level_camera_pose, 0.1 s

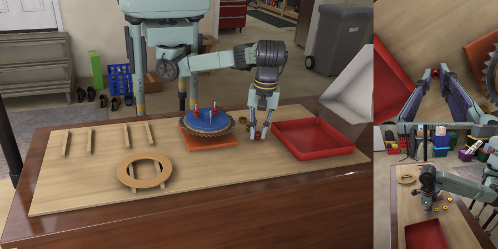R 223 485 798, 0 100 0, -96 0 28, 17. Base. Camera 520, 0 50 87, 100 -1 0
R556621449500600500404500528017 B500500500

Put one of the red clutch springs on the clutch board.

R556621449500600500404500528029
